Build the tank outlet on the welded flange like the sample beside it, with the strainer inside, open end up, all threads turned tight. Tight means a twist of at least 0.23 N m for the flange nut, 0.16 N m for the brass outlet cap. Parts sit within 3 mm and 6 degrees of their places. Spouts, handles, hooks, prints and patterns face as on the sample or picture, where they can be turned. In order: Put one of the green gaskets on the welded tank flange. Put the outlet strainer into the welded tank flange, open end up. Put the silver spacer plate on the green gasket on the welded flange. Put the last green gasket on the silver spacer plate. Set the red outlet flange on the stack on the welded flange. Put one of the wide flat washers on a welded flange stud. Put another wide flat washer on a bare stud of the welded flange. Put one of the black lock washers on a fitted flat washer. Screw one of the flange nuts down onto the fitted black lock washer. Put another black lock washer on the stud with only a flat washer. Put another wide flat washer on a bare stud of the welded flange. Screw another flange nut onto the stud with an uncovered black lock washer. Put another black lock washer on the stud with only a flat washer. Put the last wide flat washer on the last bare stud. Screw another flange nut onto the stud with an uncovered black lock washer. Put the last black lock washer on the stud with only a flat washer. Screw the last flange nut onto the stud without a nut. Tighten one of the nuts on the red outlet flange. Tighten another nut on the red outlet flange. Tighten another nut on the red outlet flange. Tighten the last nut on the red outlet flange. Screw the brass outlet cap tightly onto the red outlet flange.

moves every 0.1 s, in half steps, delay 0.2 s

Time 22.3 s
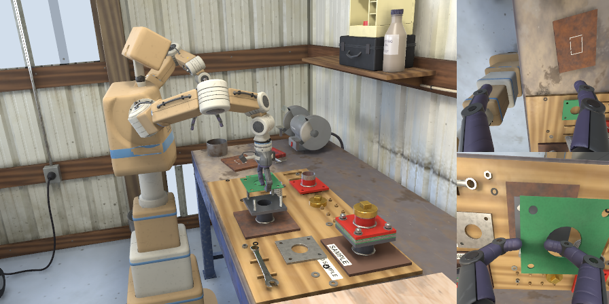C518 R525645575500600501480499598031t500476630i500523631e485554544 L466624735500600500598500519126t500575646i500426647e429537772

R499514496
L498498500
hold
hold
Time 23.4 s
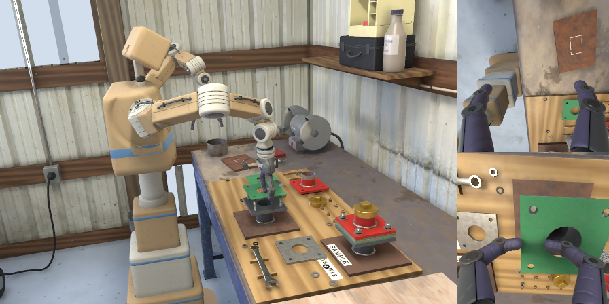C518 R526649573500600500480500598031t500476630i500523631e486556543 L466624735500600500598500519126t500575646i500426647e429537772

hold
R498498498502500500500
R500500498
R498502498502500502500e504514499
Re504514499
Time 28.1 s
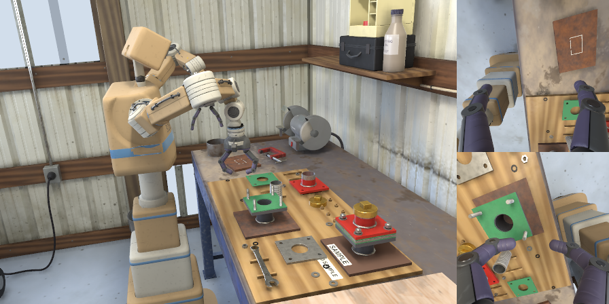C518 R500629586501600500400501505047t500468630i500531631e477542540 L466624735500600500598500519126t500575646i500426647e430537772

R483484507500478502500
hold
R498496500500498500500
hold
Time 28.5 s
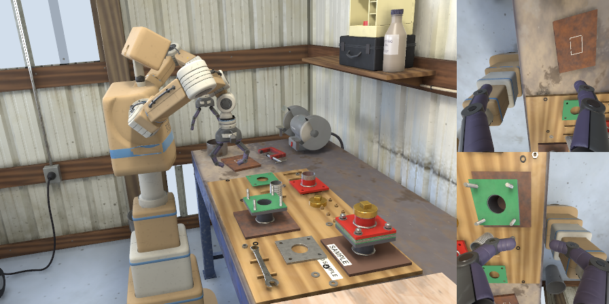C518 R495625589500600500402500481047t500468630i500531631e475539541 L466624735500600500598500519126t500575646i500426647e430537772

hold
B501498500
B502492498
B505483496
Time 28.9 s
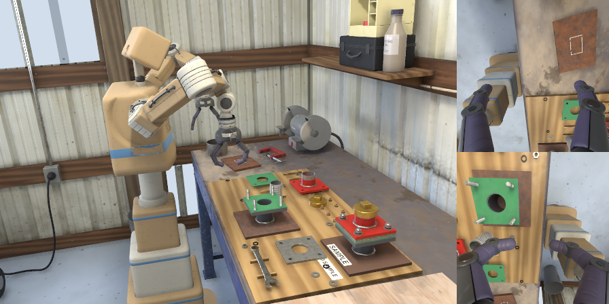C518 R495625589500600500402500481047t500468630i500531631e475539541 L466624735500600500598500519126t500575646i500426647e430537772

R499500494 B507475495
B510466493
R499500494 B512459491
B514452489
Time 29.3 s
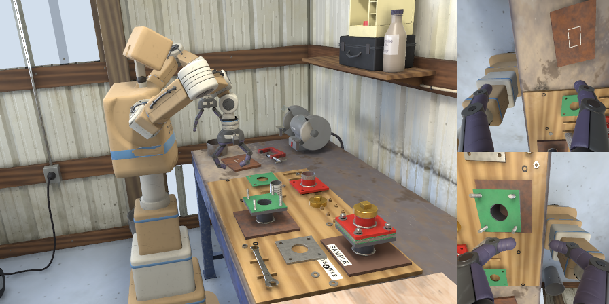C518 R499625578500600500402500483047t500468630i500531631e478539530 L472624725500600500598500517126t500575646i500426647e437537761

B516445488
B517441488
B518437487
B518434485
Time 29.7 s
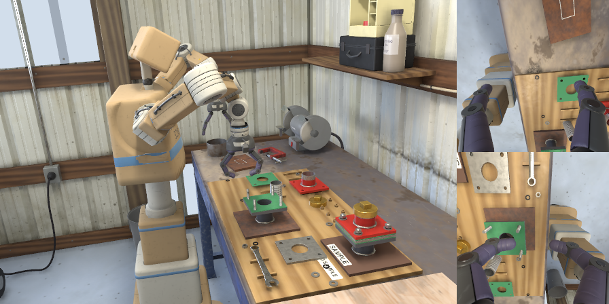C518 R507625554500600500401500486047t500468630i500531631e485539507 L486624701500600500599500514126t500575646i500426647e451537739

B518433485
B519432485
B520432486
B519435486
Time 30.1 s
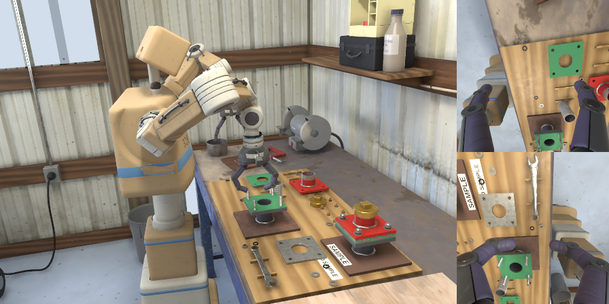C518 R516625523500600500400500490047t500467630i500531631e492539477 L501624671500600500600500510126t500575646i500426647e468537711

B517440487
B516444488
B514448489
B513454490
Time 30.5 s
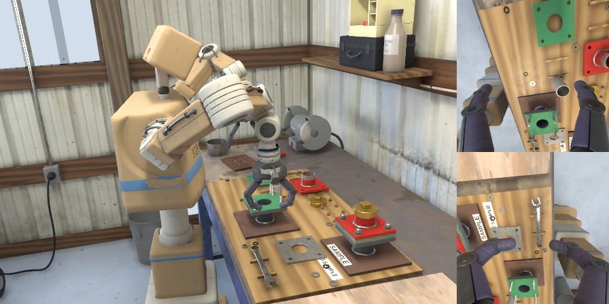C518 R524625493500600500400500494047t500468630i500531631e497539449 L514624642500600500600500506126t500575646i500426647e483537684

B511464492
B509470493
B505479495
B503488497
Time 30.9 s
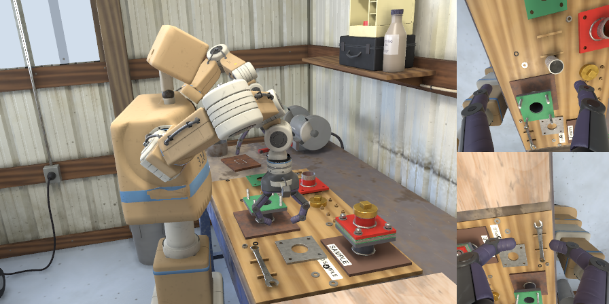C518 R528625474500600500400500497047t500468630i500531631e500539431 L522624624500600500600500503126t500575646i500426647e491537666

hold
hold
hold
hold
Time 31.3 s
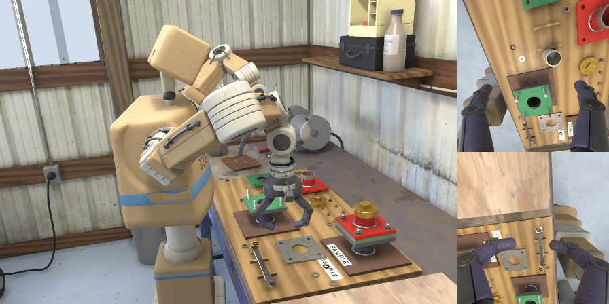C518 R528625472500600500400500497047t500468630i500531631e501539428 L523624621500600500600500503126t500575646i500426647e493537663

hold
L502502500t500491500i500510500
L505510503t500488500i500512500
L509516505t500489500i500511500
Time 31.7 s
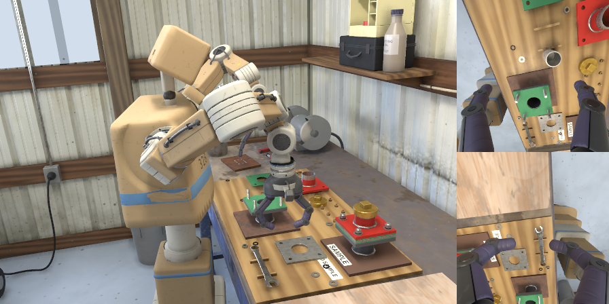C518 R528625472500600500400500498047t500467630i500531631e500539428 L524625621500600500600500503126t500573646i500428647e493538663

L515522504t500491499i500511499
L519528505t500493500i500511500
L523532507t500494500i500511500
L525536508t500494500i500512500
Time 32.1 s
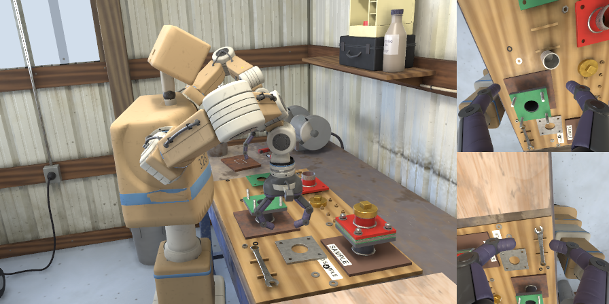C518 R528625472500600500400500497047t500468630i500531631e500539428 L527630622499600500600501503099t500559646i500444647e496540662

L527540508t500494500i500511500
L527540508t500493500i500505500
L525536506t500492500i500505500
L523534507t500492500e522534497
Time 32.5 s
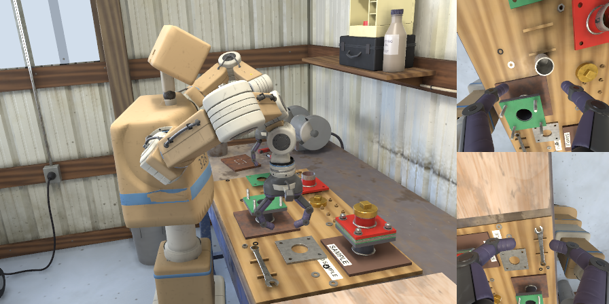C518 R528625472500600500400500497047t500468630i500531631e500539428 L533638624499600500600501503079t500551646i500455647e502546661

L519530507t500501500i500505500
L515526506t500493500i500518498
L511524504t500498500i500500499
L506520501t500496500i500497500
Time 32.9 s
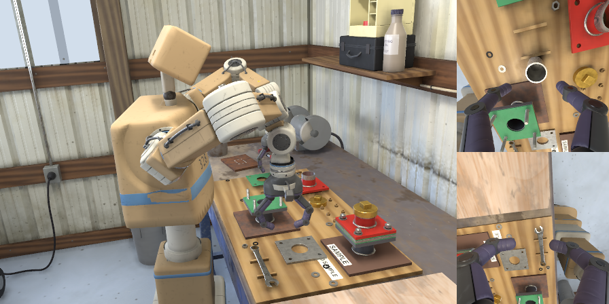C518 R528625472500600500400500497047t500467630i500531631e500539428 L538646625499600500600501503068t500547646i500461647e505551661

L502516500i500491501
L500512500
L498508500
hold
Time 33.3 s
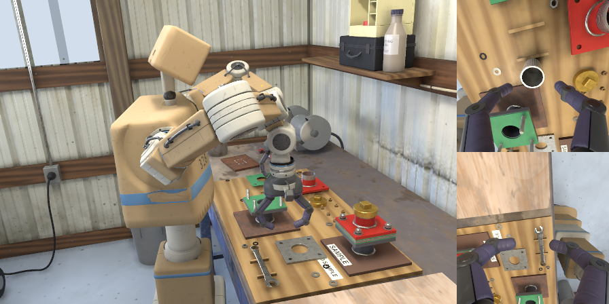C518 R528625472500600500400500497047t500468630i500531631e500539428 L539650625500600500600500503067t500543646i500459647e507554660

hold
hold
L496510501
L494522501e508524501
L496528501e509534505
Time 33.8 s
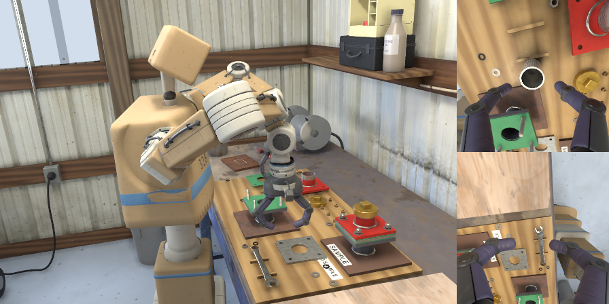C518 R528625472500600500400500497047t500468630i500531631e500539428 L539651625500600500600500503068t500543646i500458647e507555660

L496530501
L496526501
L496518501
L498506500500500498500
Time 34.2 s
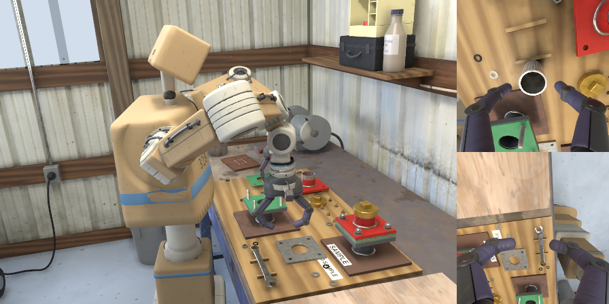C518 R528625472500600500400500497047t500468630i500531631e500539428 L539657626499600500600501503068t500543646i500458647e509561661

L498500500
hold
hold
hold
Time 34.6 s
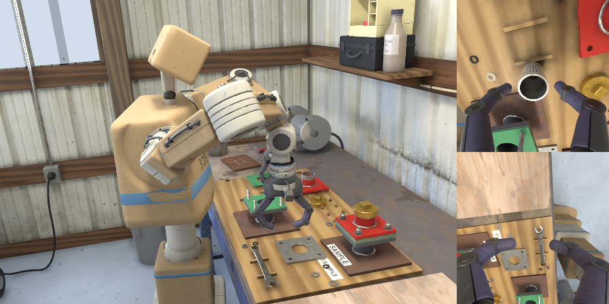C518 R528625472500600500400500497047t500468630i500531631e500539428 L539659626500600500600500503068t500543646i500458647e508561661

hold
L498498500
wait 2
Lt500488500i500512500
hold
Lt500489500i500511500
Lt500496499i500506499
Lt500493498i500511497
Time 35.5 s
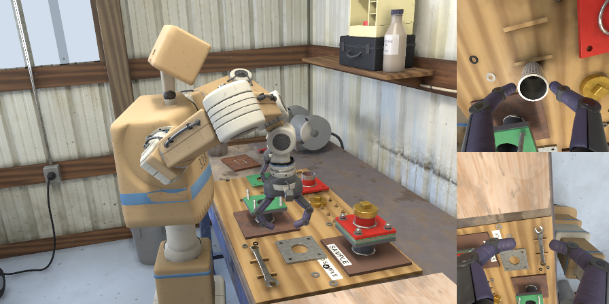C518 R528625472500600500400500497047t500468630i500531631e500539428 L539659626500600500600500503047t500532646i500468647e508561661

Lt500489497i500517496
Li500516496
L498496500t500488497i500516496
hold
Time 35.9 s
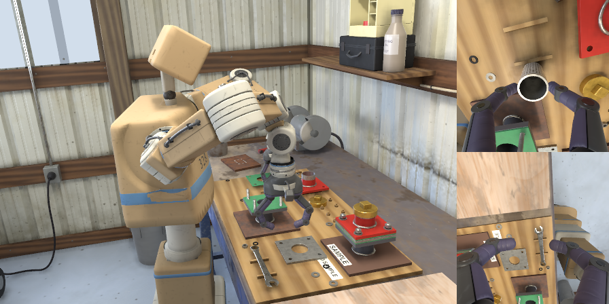C518 R528625472500600500400500497047t500468630i500531631e500539428 L539659626500600500600500503043t500531646i500471646e509562661

Lt500489498i500514497
Lt500490498
L498494500i500513497
L498490500t500491498i500513497
L498478498t500492498i500512497
L497462496i500511498
L494440489t500493499
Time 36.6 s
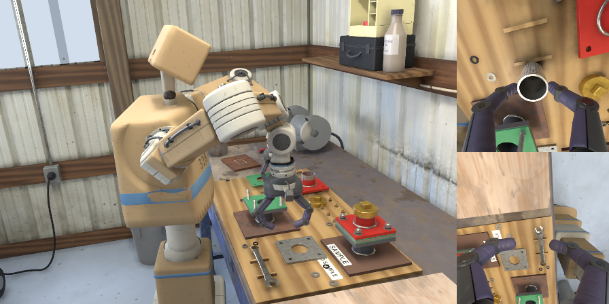C518 R528625472500600500400500497047t500468630i500531631e500539428 L539657626500600500600500503043t500530646i500470646e508560661

L489418477502502500500
L485404466
L482398458500504502500e490436475
L477404443500504502500i500509498e492426461
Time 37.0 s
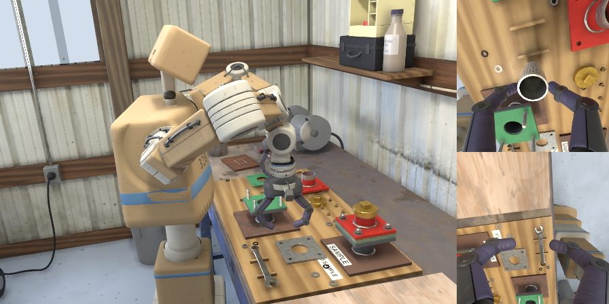C518 R528625472500600500400500497047t500468630i500531631e500539428 L538642622501600500600499502044t500531646i500470647e506552660

L471422425500504502500t500494499e500432447
L464448408500504502500i500508498e513452439
L461472399500506502500e526472431
L460490395e532484427
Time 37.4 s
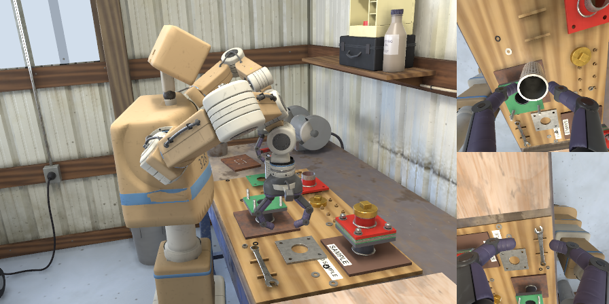C518 R528625472500600500400500497047t500468630i500531631e500539428 L532626607501600501600499499044t500531646i500470647e505538651

L461504401498504500500e531492425
L468522422498504500500
L479544457
L492552485498502500500
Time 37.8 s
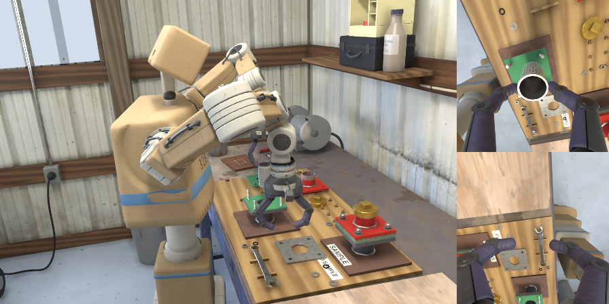C518 R528625471500600500400500497047t500468630i500531631e500539428 L525627586501600501600499495044t500531646i500470647e512536635

L496540501
L496522503
L496508503
hold
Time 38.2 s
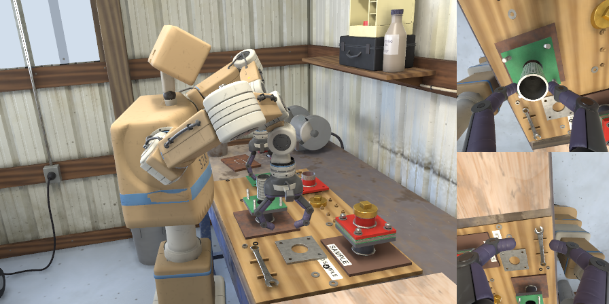C518 R528625472500600500400500497047t500468630i500531631e500539428 L524636584500600501600500495044t500531646i500470647e516542632

hold
hold
hold
hold
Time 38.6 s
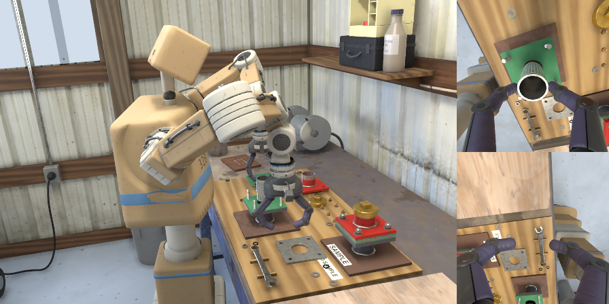C518 R528625471500600500400500497047t500468630i500531631e500539428 L524636584500600501600500495044t500531646i500470647e516542632

L498498502
hold
L498498502
hold
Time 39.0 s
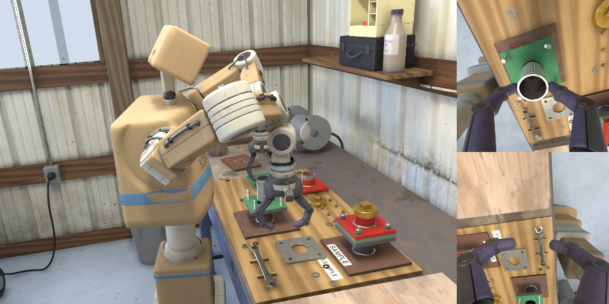C518 R528625471500600500400500497047t500468630i500531631e500539428 L524636584500600501600500495044t500531646i500470647e516542632

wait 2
L498500502
L498506502
L496514501
L496524501
L496534503
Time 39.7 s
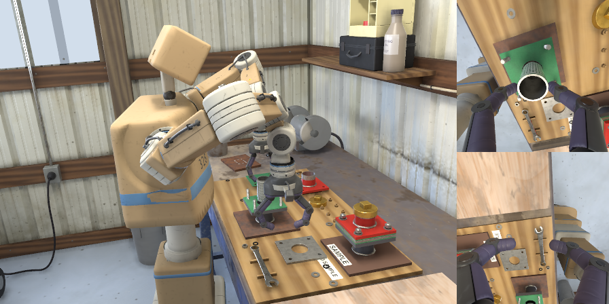C518 R528625472500600500400500497047t500468630i500531631e500539428 L524638584500600501600500495044t500531646i500470647e517543632

L498540502
L498546500
L496548501
L496546503
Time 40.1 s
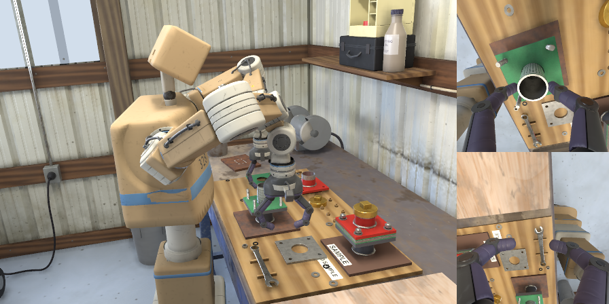C518 R528625472500600500400500497047t500468630i500531631e500539428 L524646584500600501600500495044t500531646i500470647e520550630

L498538502e509522493
L498526502e507518493
L496512503e504512499
Le500502502
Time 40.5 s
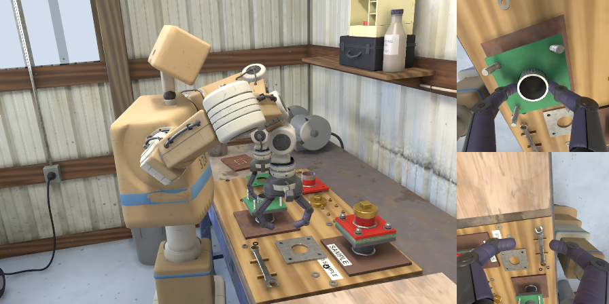C518 R528625472500600500400500497047t500468630i500531631e500539428 L524655584500600501600500495044t500531646i500470647e523556629

hold
hold
L498498500t500495499i500507499
Lt500498500i500502500
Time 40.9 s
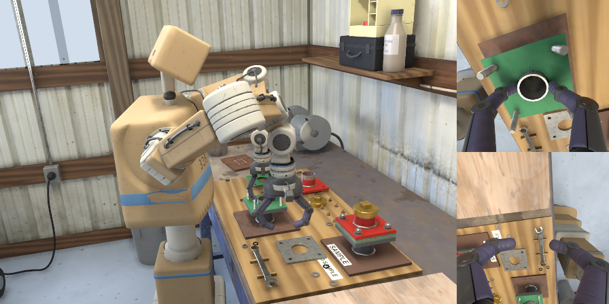C518 R528625471500600500400500497047t500468630i500531631e500539428 L524656584500600501600500495044t500531646i500470646e523556629

Lt500501500i500499500
Lt500503500i500497500
Lt500505500i500495500
Lt500509499i500491500
Lt500506500i500490500
Li500491500
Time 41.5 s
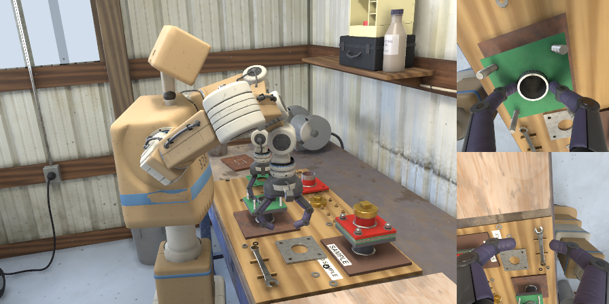C518 R528625471500600500400500497047t500468630i500531631e500539428 L524656584500600501600500495051t500535646i500467646e523556628

L498494502i500493500
L498478502
L498460502i500501500
L496456501i500504500
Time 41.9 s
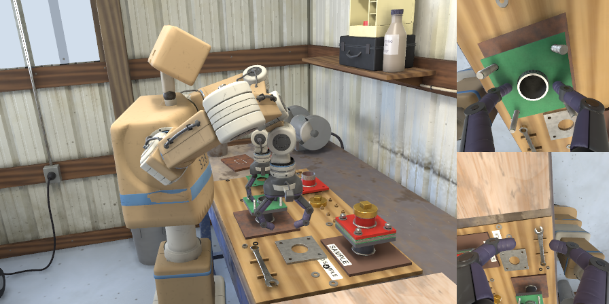C518 R528625471500600500400500497047t500468630i500531631e500539428 L524656584500600501600500495066t500540646i500457646e522555629

L496464503
L498480502
L498492502
hold
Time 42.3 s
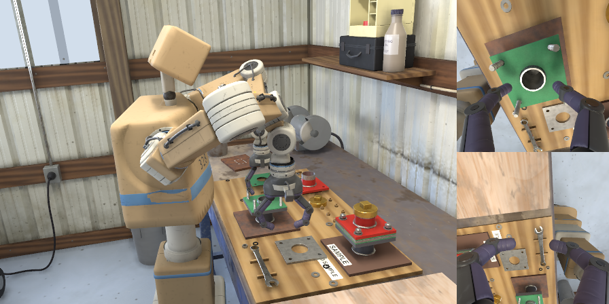C518 R528625471500600500400500497047t500468630i500531631e500539428 L524648584501600500600499495063t500540646i500460646e520550630

hold
hold
hold
L496498501
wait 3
Lt500503500i500497501
Lt500519500i500481501
Lt500541494i500461495
